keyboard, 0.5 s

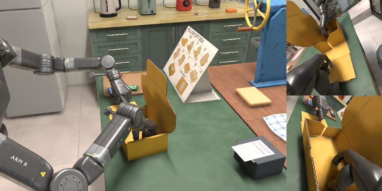R -25 671 832, 0 100 1, 45 0 90, 49, tips 14 12 124, 23 76 125, 6 77 125, -10 41 63, -21 39 57. L -126 685 1107, 6 99 -8, -56 10 82, 30, tips 15 -15 107, 16 -77 108, 7 -44 74, -10 -40 66, -21 -39 60. Base. Camera 688, -1 49 87, 100 3 0

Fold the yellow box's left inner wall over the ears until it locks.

R> x15 thumb 1 0 0 index 0 -1 0 middle -1 -1 0 ring 0 1 -2 little -1 1 -4 L> d4 r33 s11 x4 thumb 1 -2 -1
